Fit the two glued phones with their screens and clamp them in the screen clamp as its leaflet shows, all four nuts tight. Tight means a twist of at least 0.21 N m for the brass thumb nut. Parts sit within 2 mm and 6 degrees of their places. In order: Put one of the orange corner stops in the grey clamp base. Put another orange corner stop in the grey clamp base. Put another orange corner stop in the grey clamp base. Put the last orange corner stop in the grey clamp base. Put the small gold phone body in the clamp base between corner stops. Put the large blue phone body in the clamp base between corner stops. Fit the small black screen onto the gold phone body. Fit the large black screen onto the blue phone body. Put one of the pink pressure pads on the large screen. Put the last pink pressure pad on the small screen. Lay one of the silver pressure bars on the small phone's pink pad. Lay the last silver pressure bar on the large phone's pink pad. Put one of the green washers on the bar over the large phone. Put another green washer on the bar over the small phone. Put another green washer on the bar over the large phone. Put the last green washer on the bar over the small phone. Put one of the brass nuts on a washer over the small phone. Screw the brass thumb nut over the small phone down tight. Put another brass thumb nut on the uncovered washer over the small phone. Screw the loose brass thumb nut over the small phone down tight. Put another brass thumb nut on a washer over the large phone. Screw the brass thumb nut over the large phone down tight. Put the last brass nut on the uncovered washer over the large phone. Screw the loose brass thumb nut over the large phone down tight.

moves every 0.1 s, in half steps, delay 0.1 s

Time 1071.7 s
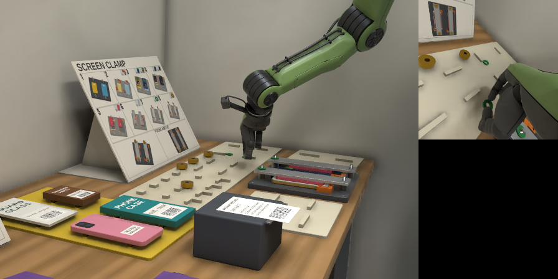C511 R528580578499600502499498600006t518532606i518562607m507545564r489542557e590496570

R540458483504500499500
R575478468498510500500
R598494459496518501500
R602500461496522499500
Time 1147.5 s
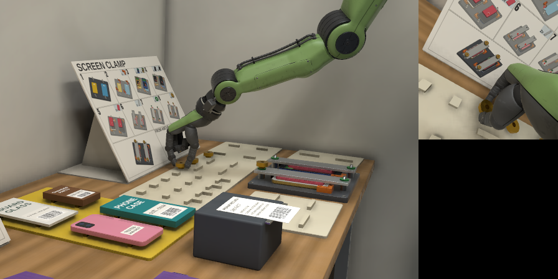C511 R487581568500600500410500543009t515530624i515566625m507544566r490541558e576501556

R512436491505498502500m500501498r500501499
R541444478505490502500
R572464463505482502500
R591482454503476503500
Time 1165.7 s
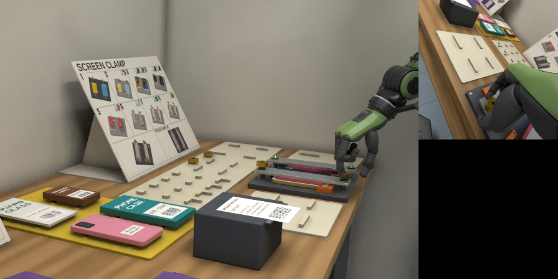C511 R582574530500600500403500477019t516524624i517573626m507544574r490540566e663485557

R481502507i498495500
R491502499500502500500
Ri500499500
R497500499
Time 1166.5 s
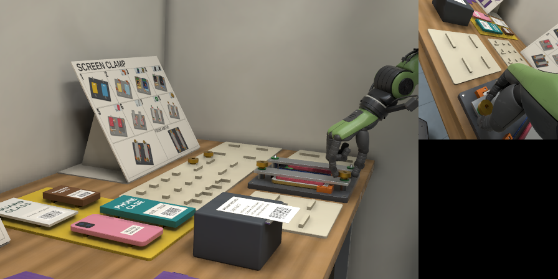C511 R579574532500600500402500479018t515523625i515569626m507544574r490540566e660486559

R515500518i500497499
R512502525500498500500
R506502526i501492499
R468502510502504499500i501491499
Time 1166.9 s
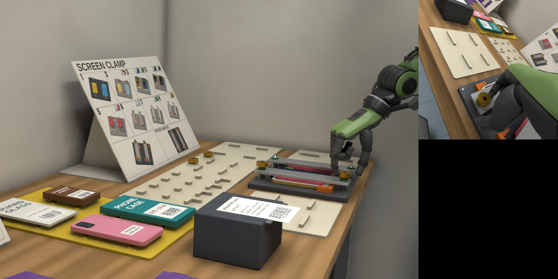C511 R581574535500600500403499478021t515523625i514575626m507544574r490540566e661483563

R429500489500510500500i501493499
R441500476i500499500
R486500475500500500500i500502500
R514500480
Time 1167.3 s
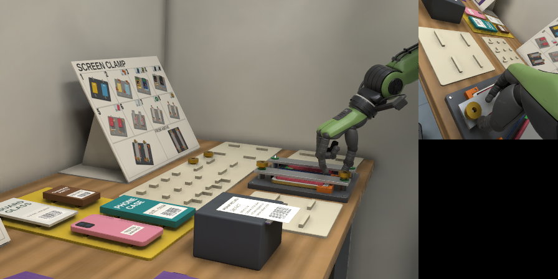C511 R573574535500600500402500482018t514522625i515567625m507544574r490540566e656488562

R517500483500498500500t505502499
R510498481t507503499
R502498478t508503499
R496498478t508505500
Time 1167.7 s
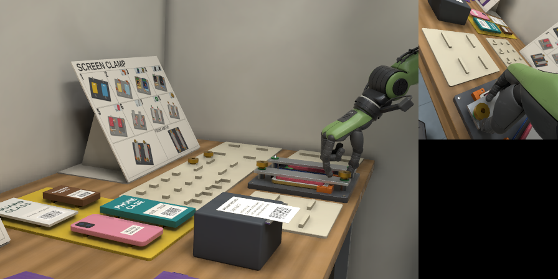C511 R576574532500600500402500480020t510521624i515569625m507544574r490540566e658488558

R491498476t508507500
R488498475501498502500t506509499
R492498475t504510499
R533498491500496500500t501510499
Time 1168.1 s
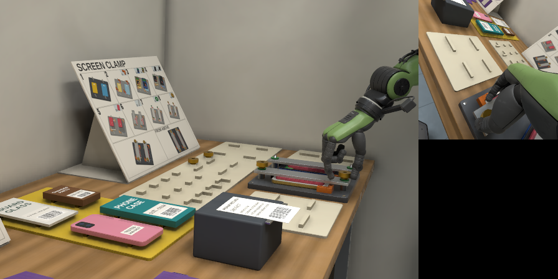C511 R575574528500600500402500480022t519520625i515569625m507544574r490540566e659490553

R573500510500496500500t497503500
R560500522t496497500
R516500524t496496500
R486500518t497496500
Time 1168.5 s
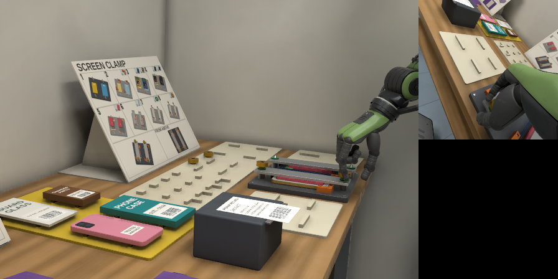C511 R584574528500600500403500477014t518527624i516569625m507544574r490540566e664484554

R479502519i498500500
R485502523499502498500i497498500
R493504526
R503504525i498494499
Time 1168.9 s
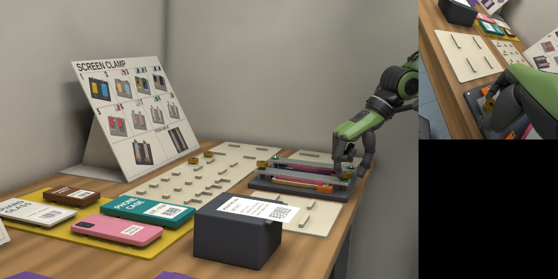C511 R581574531500600500403500477020t515524624i516574626m507544574r490540566e662485558

R508504520i499492499
R509502522i500490499
R503502525i501489498
R466502511500504500500i501489498
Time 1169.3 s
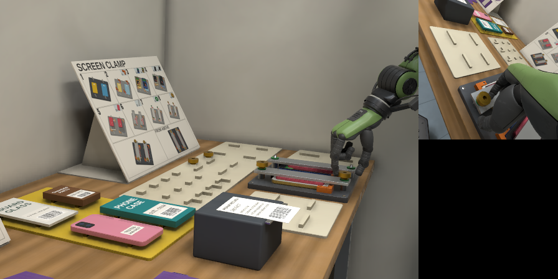C511 R582574535500600500402500478021t515523624i514575626m507544574r490540566e661483563

R432502490500508500500i501492498
R444500477i500501500
R483500474i500504501
R511500479500498500500i500505501
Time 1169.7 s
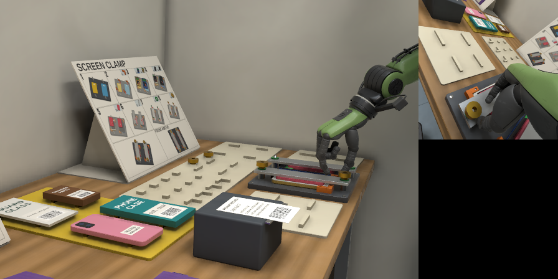C511 R573574535500600500402500481016t514523624i515565624m507544574r490540566e656488562

R517500483t505502501
R512500482500498500500t509502501
R505498479t509503501
R495498476t509504500
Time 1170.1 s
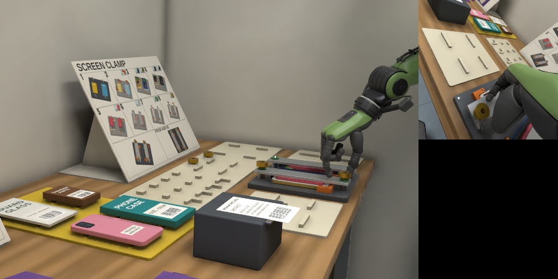C511 R576575532500600500402500480020t510521624i515570625m507544574r490540566e658488558

R489500477t508506500
R486500475t506508499
R494498474499498503500t503510499
R535498491t500509498
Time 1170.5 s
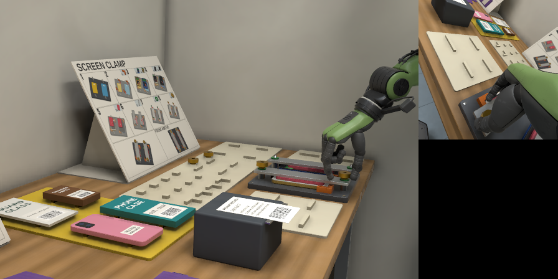C511 R575575528501600500402501480022t519520625i515570625m507544574r490540566e658490553

R573500512500496500500t497502499
R559500524t496497500
R513500523t496496501
R486500518
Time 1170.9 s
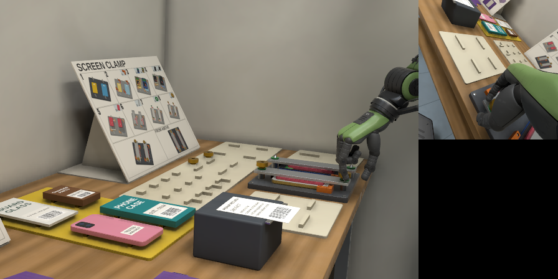C511 R584574528500600500403500477015t518527624i515570625m507544574r490540566e664484554

R479502519
R475502518499502498500
R473502513499504498500i498495500
R481502505i498495500
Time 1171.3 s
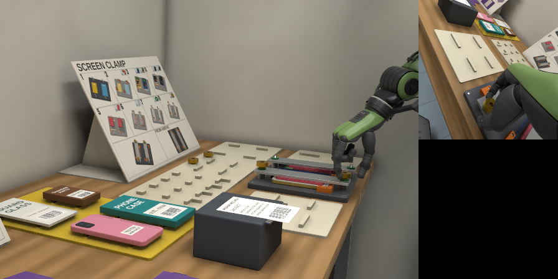C511 R581574531500600500403500478020t515524625i516573626m507544574r490540566e662485557

Ri499495500
Ri500499500
hold
R498500501
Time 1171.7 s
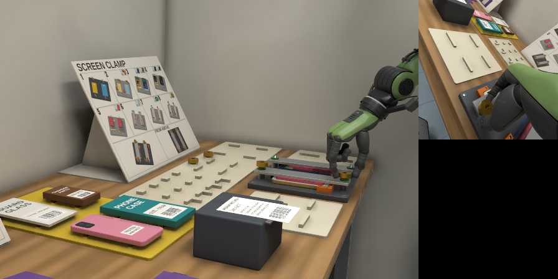C511 R579575531501600500402501479017t515524625i514569626m507544574r490540566e660487558

hold
Ri500501500
R497500499
hold
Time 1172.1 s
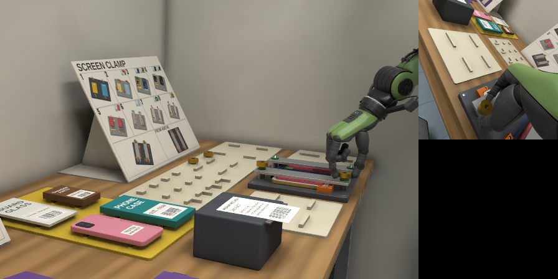C511 R578575532501600500402501479018t515524625i515569626m507544574r490540566e660487558

hold
hold
R511500506
R520500514500498500500
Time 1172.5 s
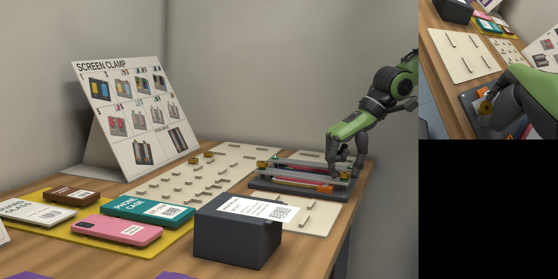C511 R578575532500600500402500479018t515524625i515570626m507544574r490540566e660487558

R522500517
R515500518500498500500
R511500523500498500500i501495499
R504502526i501492498
